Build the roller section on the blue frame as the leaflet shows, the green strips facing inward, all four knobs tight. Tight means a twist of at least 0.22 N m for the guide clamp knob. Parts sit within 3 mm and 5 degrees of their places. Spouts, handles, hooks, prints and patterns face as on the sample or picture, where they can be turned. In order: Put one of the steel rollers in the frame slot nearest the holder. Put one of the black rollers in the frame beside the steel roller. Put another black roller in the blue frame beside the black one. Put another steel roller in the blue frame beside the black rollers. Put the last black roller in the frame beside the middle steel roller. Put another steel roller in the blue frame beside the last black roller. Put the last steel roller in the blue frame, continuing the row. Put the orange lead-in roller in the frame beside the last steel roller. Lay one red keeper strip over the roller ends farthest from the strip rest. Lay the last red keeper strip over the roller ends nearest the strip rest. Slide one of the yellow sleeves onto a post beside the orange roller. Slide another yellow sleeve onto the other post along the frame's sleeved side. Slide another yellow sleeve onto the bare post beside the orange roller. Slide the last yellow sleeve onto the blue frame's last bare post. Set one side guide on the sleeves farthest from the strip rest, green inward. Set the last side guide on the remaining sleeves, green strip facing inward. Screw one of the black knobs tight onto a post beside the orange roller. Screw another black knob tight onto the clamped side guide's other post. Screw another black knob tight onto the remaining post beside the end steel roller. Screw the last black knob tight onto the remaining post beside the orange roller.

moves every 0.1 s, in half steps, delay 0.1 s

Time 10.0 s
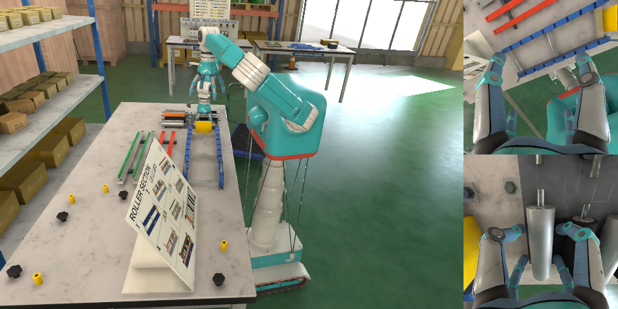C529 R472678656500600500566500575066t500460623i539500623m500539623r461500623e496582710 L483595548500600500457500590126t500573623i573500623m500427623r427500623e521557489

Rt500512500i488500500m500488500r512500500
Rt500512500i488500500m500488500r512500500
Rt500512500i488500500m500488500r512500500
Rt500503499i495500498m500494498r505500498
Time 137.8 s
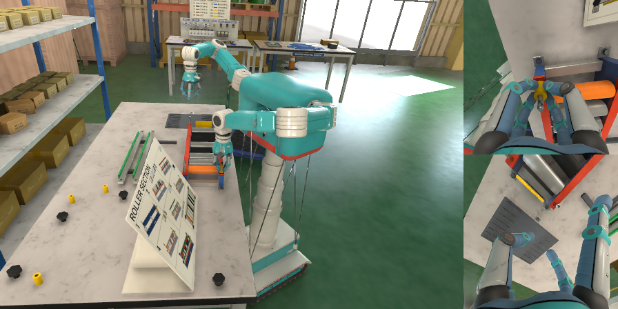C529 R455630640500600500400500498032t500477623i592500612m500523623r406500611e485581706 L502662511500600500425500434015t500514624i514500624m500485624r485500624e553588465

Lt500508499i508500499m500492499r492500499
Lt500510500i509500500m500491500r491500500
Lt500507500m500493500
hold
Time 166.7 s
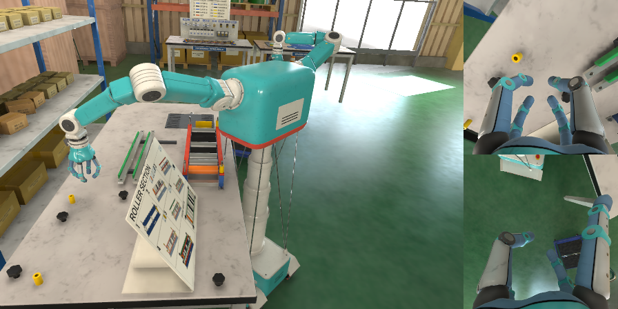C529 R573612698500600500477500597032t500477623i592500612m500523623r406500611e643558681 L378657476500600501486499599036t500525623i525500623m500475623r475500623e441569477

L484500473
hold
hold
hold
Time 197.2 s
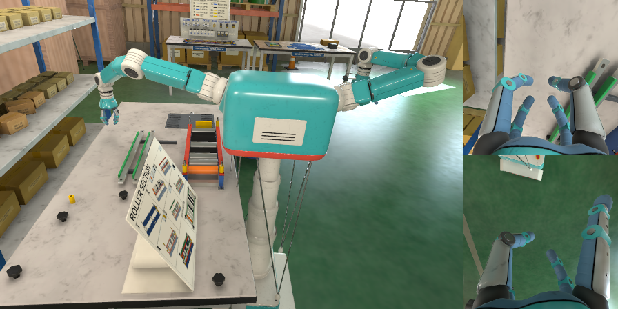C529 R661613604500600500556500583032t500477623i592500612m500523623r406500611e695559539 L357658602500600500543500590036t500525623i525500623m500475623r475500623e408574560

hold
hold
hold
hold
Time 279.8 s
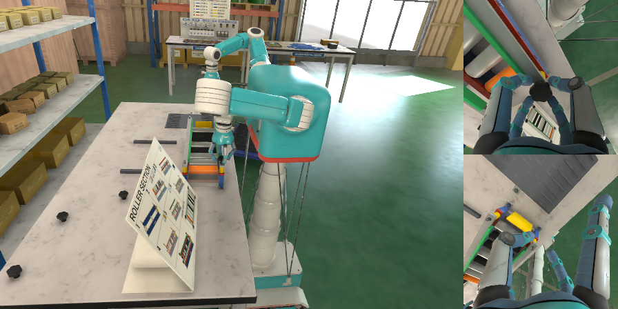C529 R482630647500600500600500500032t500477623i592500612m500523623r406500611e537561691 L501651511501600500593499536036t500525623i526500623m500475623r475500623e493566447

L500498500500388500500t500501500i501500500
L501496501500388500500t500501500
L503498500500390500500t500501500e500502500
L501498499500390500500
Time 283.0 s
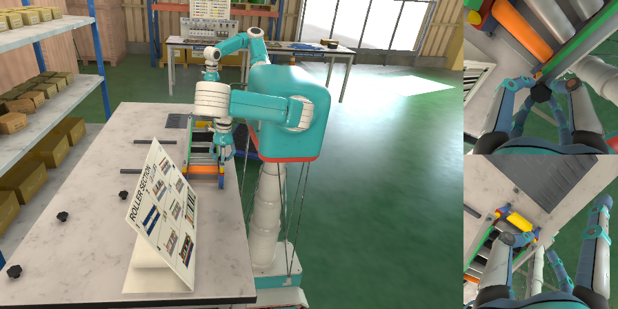C529 R482630647500600500600500500032t500477623i592500612m500523623r406500611e537561691 L501651511501600501504499600027t500520622i520500622m500479622r479500622e493567446

L500496497500610503500e503490503
L500494497501612501500
L500494497500612500500
L499494499500612500500
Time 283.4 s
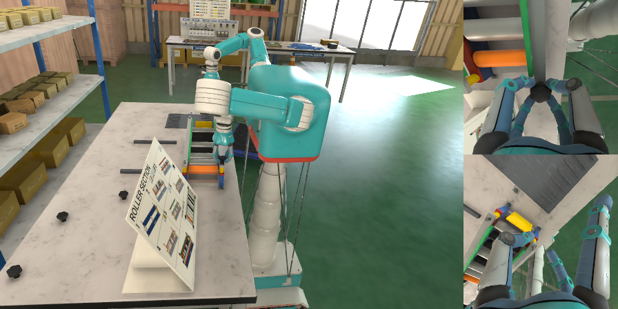C529 R482630647500600500600500500032t500477623i592500612m500523623r406500611e537561691 L502651511501600501575499566027t500520622i520500622m500479622r479500622e493566447

L499494499499610501500e500494503
L499494499499610501500
L499494499500612500500
L499494499500604500500e501494501
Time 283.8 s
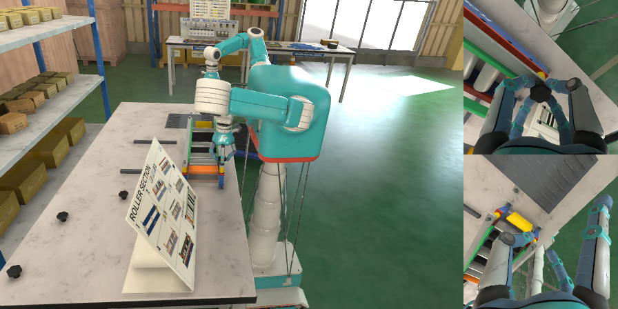C529 R482630647500600500600500500032t500477623i592500612m500523623r406500611e537561691 L502651511501600500600499490027t500520622i520500622m500479622r479500622e493566447

L499494499501564501500
L499494499501524501500
L499494499500504500500
hold
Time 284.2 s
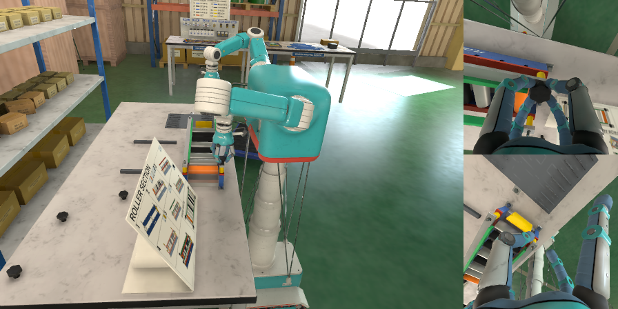C529 R482630647500600500600500500032t500477623i592500612m500523623r406500611e537561691 L502651511501600501588500453027t500520622i520500622m500479622r479500622e493566447

hold
Lt500489495i483500492m500517493r517500492
L499494499500496500500t500496499i494500498m500506498r506500498
L499496499500494500500t500501500i501500500m500499500r499500500
L500496500499486501500t500502500i502500500m500498500r498500500
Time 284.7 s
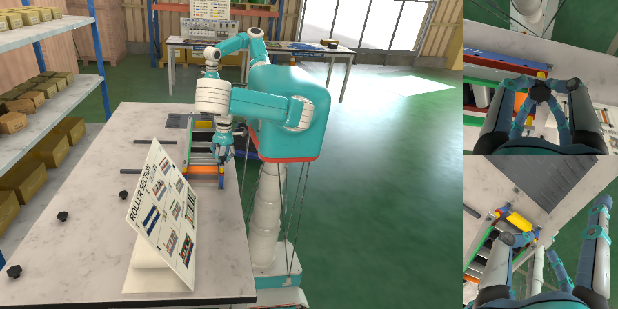C529 R482630647500600500600500500032t500477623i592500612m500523623r406500611e537561691 L502651511501600500588499453029t500521623i521500623m500478623r479500623e493566447

L500496500499450501500t500503500i503500500m500497500r497500500
L500498500500412500500t500502499e500500500
L500498500500392500500i501500499
L500498500500390500500t500501500i501500500r498500500
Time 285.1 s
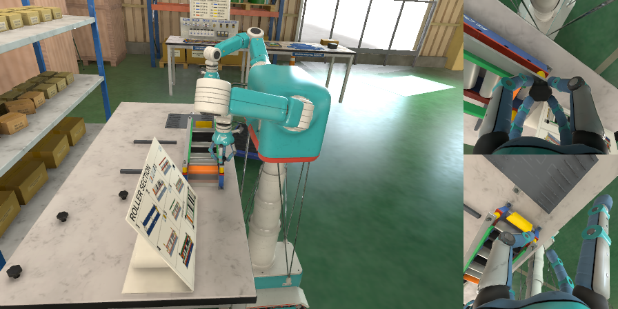C529 R482630647500600500600500500032t500477623i592500612m500523623r406500611e537561691 L501651511501600500599499486034t500524623i524500623m500476623r476500623e493566447

L501498501500390500500i501500500e499506496
L500498500500388500500
L503498500500388500500t500501500i501500500m500499500r499500500e500500500
L503498500500390500500t500501500i501500500
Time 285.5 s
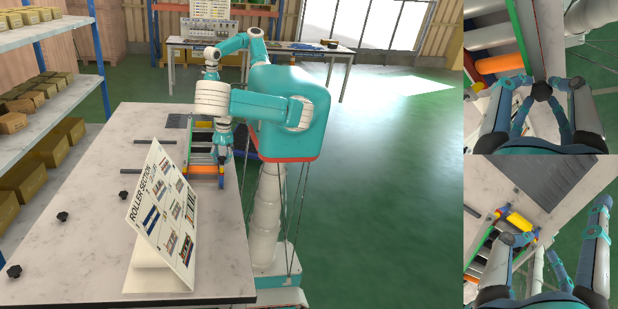C529 R482630647500600500600500500032t500477623i592500612m500523623r406500611e537561691 L501651511501600500571500570036t500525623i525500623m500475623r475500623e493567446

L503496500500390500500i501500500r499500500
L500498500500388500500t500501500e500502497
L500498500500390500500i501500500m500499500
L500498500500390500500
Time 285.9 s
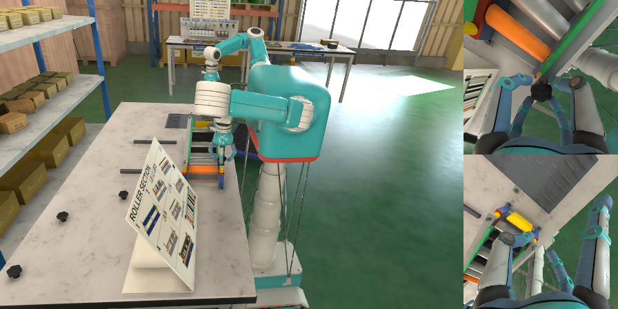C529 R482630647500600500600500500032t500477623i592500612m500523623r406500611e537561691 L501651511501600500497500600038t500526623i526500623m500474623r474500623e493567446

L503498500500388500500e499504499
L503498500500388500500
L501498501500390500500
L500498500500390500500e500502500
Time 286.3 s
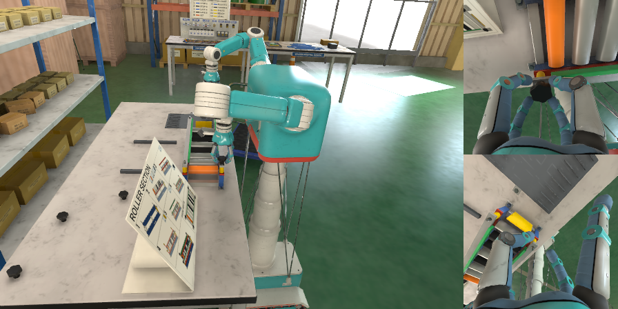C529 R482630647500600500600500500032t500477623i592500612m500523623r406500611e537561691 L501651511500600500426500567039t500526623i527500623m500473623r474500623e493568446

L500496500500390500500
L501496499500388500500
L503498500500388500500e499506499
L500498500500388500500t500497500i496500500m500503500r504500500
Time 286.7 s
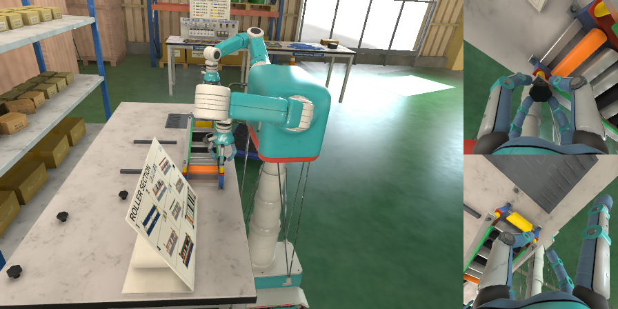C529 R482630647500600500600500500032t500477623i592500612m500523623r406500611e537561691 L501651511500600500400500491039t500526623i527500623m500473623r474500623e493569445

L501498501499390499500t500496500m500504500e499498499
L501498501500398497500i496500500m500504500r504500500
L501498501500438500500t500496500i495500500m500504500r504500500
L501498499500488500500t500496500m500504500r505500500
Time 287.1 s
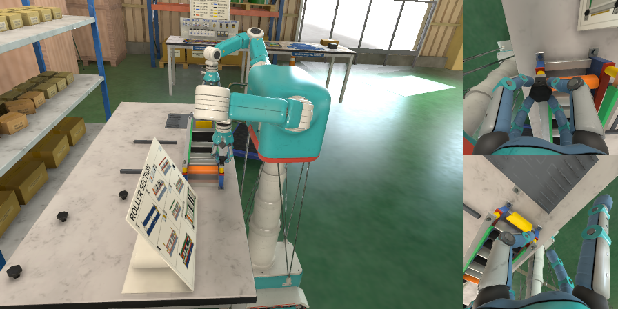C529 R482630647500600500600500500032t500477623i592500612m500523623r406500611e537561691 L501651511501600500433501426032t500523623i523500623m500477623r477500623e492569445

L501498499500546500500t500499500i499500500m500501500r501500500
L500498500500588500500t500495498i491500496m500510496r510500496e500494503
L500498500501608501500t500490495i483500492m500517492r517500492
L501498499501612501500t500489495i483500492m500518492r517500492
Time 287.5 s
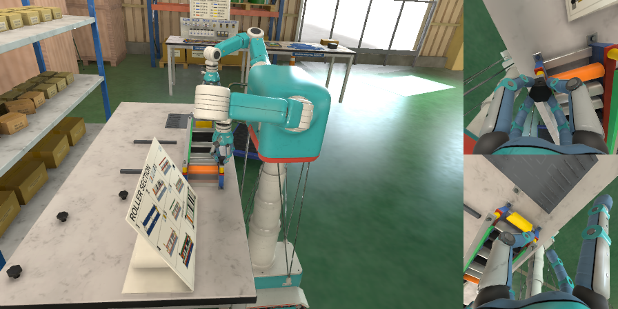C529 R482630647500600500600500500032t500477623i592500612m500523623r406500611e537561691 L501651511501600500409501458029t500521623i522500623m500478623r479500623e493569445

L501496499500612500500t500490495m500516492e500496503
L501496499499610501500
L501496499500610503500t500489494i482500491m500518491r519500490
L501496499501612501500t500487494i480500490m500520490r521500489e503492500
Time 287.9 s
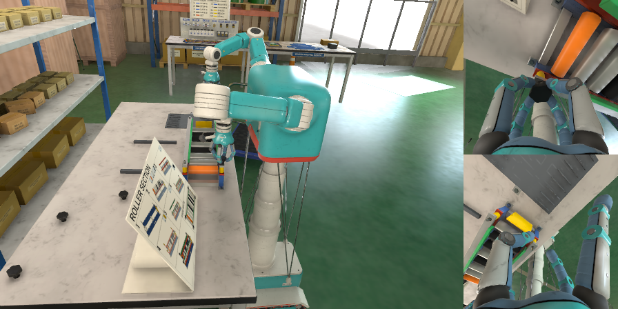C529 R482630647500600500600500500032t500477623i592500612m500523623r406500611e537561691 L501651511501600500407500537028t500520622i521500623m500479622r479500623e492569446

L501496499500612500500t500486493i478500488m500522488r523500487
L501496499499610501500
L501496499500612500500
L501496499500612500500e500494500
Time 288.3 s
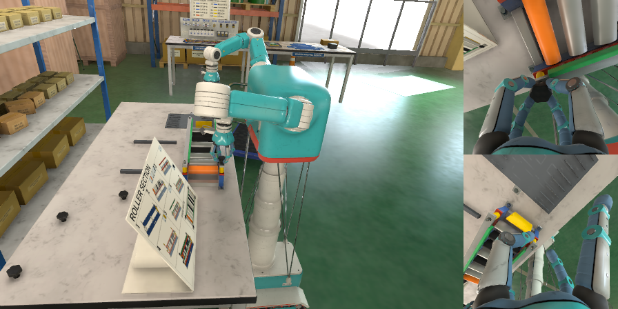C529 R482630647500600500600500500032t500477623i592500612m500523623r406500611e537561691 L501651511500600500463500593027t500520622i521500622m500479622r480500622e493568446

L500496497500612500500
L500496497500612500500
L500496497501610501500e503494500
L499496499501610501500
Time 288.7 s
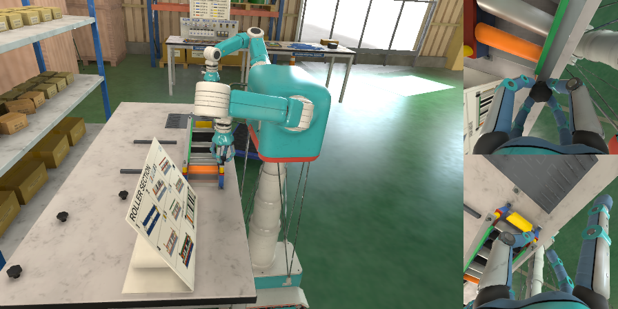C529 R482630647500600500600500500032t500477623i592500612m500523623r406500611e537561691 L502652511501600500543499590027t500520622i521500622m500479622r480500622e492568446

L499494499499612501500
L499494499499612501500e501492504
L499496499500610500500
L499494499501610501500
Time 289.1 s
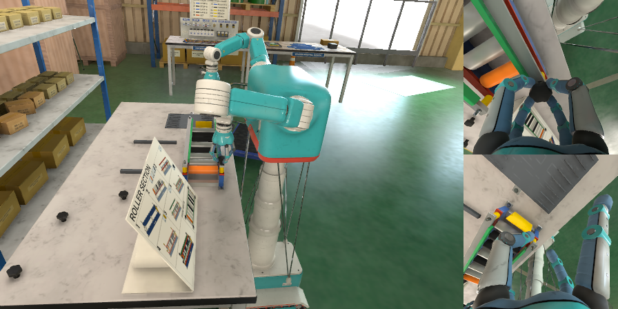C529 R482630647500600500600500500032t500477623i592500612m500523623r406500611e537561691 L502652511501600500595499530027t500520622i521500622m500479622r480500622e493567447

L499494499501612501500e501494501
L500496500500604500500
L500494500499566501500
hold
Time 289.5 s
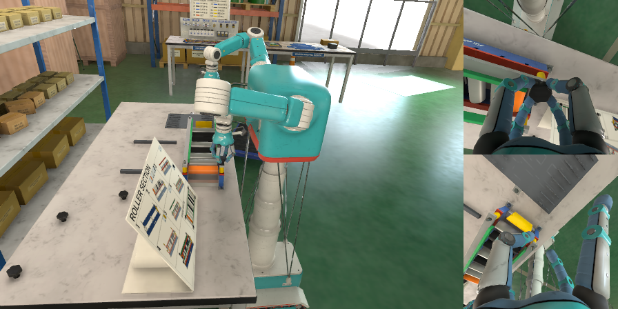C529 R482630647500600500600500500032t500477623i592500612m500523623r406500611e537561691 L502652511501600500590499457027t500520622i521500622m500479622r480500622e493566447

Lt500490496i485500493m500515494r515500493
L500494500500500500500t500489494i482500491m500517492r518500491
Lt500487494i480500490m500519491r520500490
Lt500489494i482500491m500518491r518500491
Lt500491496i485500493m500514494r515500493
Lt500497499i495500498m500505498r505500498
L500496500500496500500t500501500i501500500m500499500r499500500
Lt500502500i502500500m500498500r498500500
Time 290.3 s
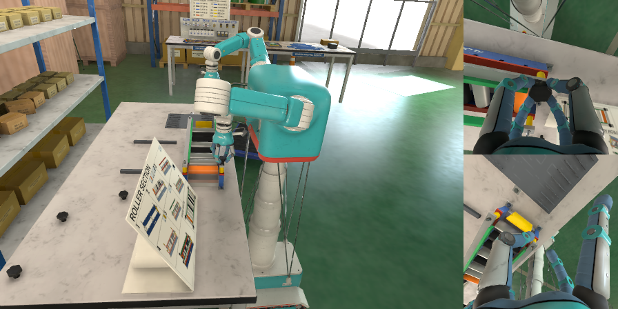C529 R482630647500600500600500500032t500477623i592500612m500523623r406500611e537561691 L502651511501600500588499453029t500521622i522500623m500478623r479500623e493566447

L500498500500488500500t500503500i503500500m500497500r497500500
L500498500500452500500
L501498499500416500500e501500499
L503498500500398500500i501500500r498500500
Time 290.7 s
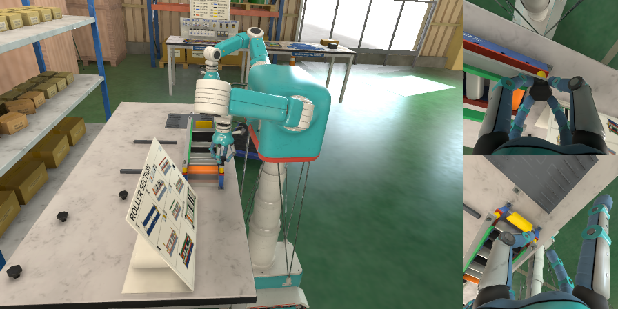C529 R482630647500600500600500500032t500477623i592500612m500523623r406500611e537561691 L501651511501600500595499468035t500524623i524500623m500476623r476500623e493566447

L503498500500394500500r499500500
L501498501500392500500i501500500m500499500r499500500e499502499
L500498500500392500500t500501500r499500500
L500498500500394500500t500502500i501500500m500499500
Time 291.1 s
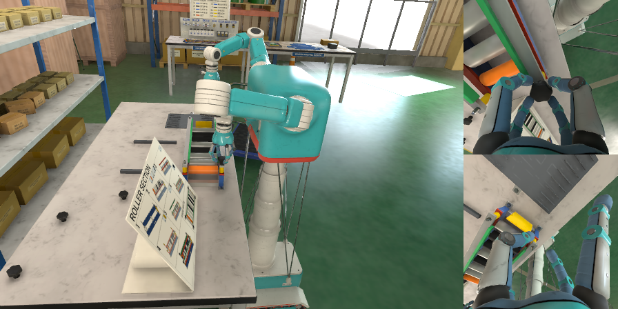C529 R482630647500600500600500500032t500477623i592500612m500523623r406500611e537561691 L501651511500600500586499551036t500524623i525500623m500475623r475500623e493567447

L501498499500394500500m500499500r499500500e500502497
L501498499500392500500i501500500
L501496501500392500500r499500500
L501498501500392500500e499506499
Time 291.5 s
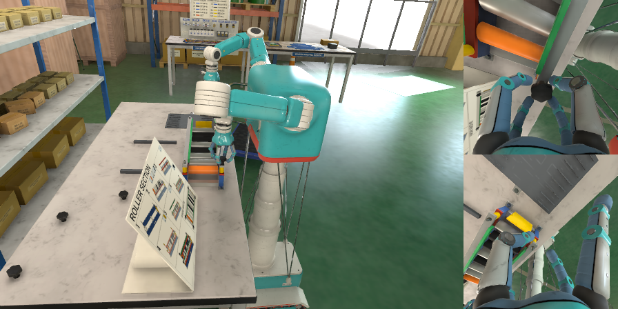C529 R482630647500600500600500500032t500477623i592500612m500523623r406500611e537561691 L501652511500600500524500597039t500526623i526500623m500474623r474500623e493567446

L501498499500394500500
L503498500500394500500e500500500
L503498500500392500500
L501498501500392500500
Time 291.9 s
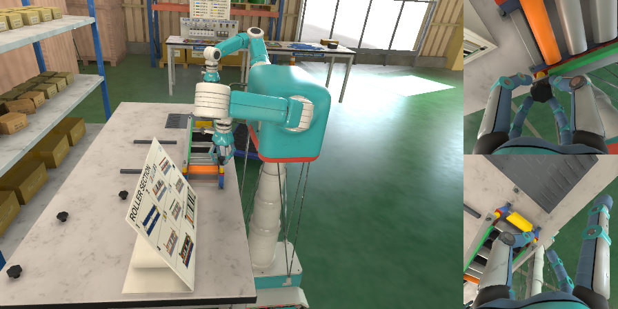C529 R482630647500600500600500500032t500477623i592500612m500523623r406500611e537561691 L501651511500600500457500590039t500526623i527500623m500474623r474500623e493568446

L500496500500394500500e500500497
L500498500500394500500
L500498500500392500500
L503498500501392499500e501502496
